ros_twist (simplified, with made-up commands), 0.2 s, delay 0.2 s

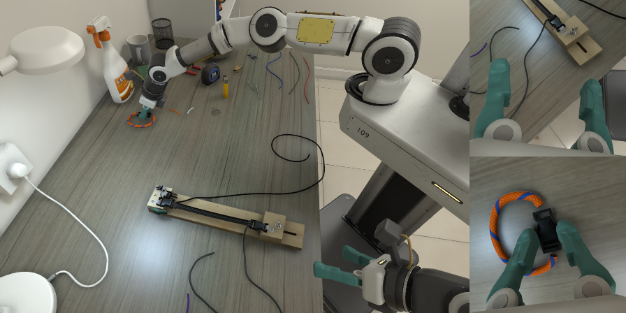R 487 -658 16, 31 -31 -90, -70 -71 0, 19. L 429 48 163, 18 -78 -60, -92 9 -39, 72. Camera 675 82 641, -39 -51 -77, -81 59 2

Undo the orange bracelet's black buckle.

right_twist: {linear: {x: 0.000, y: 0.001, z: 0.046}, angular: {x: 0.00, y: 0.00, z: 0.00}}
right_gripper: {position: 0.013}
left_twist: {linear: {x: 0.001, y: -0.001, z: -0.001}, angular: {x: 0.00, y: 0.00, z: 0.00}}
left_gripper: {position: 0.072}
